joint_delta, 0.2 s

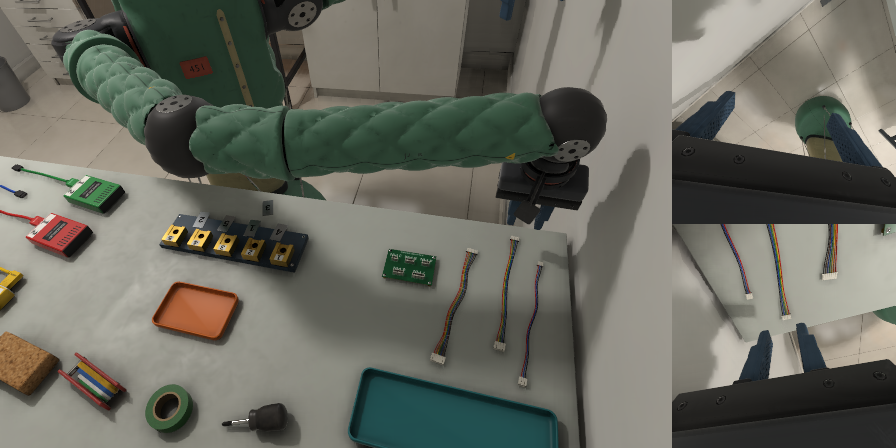R joints 97 -10 -91 51 105 -90 -75, 857 332 73, -10 9 -99, -69 -72 0, 30. L joints 157 75 -133 112 112 -105 34, 584 530 267, 0 0 -100, 0 -100 0, 110. Torso joints 445. Camera 1154 -82 623, -62 20 -76, 42 90 -11

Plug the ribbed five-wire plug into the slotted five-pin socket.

R491505498509493507508495
